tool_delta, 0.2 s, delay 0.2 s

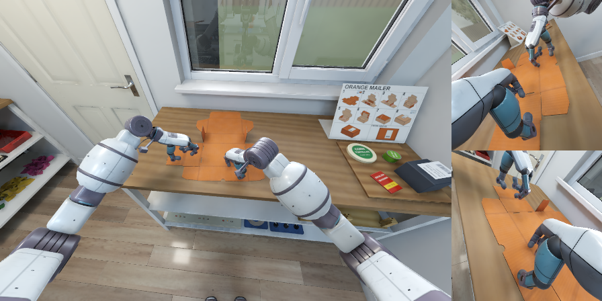R 41 603 413, 1 100 0, -56 1 83, 41, tips 21 16 148, 21 102 150, 9 54 93. L -197 578 477, 11 99 0, -94 11 -34, 27, tips 24 -26 133, 25 -91 135, 8 -54 93. Base. Head 0 48. Camera 621, 0 74 67, 100 0 0

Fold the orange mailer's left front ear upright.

R499500511499500500502t498497500i500499500m500500500 L546519534500501500501t500500500i500500500m501500500 B500500500
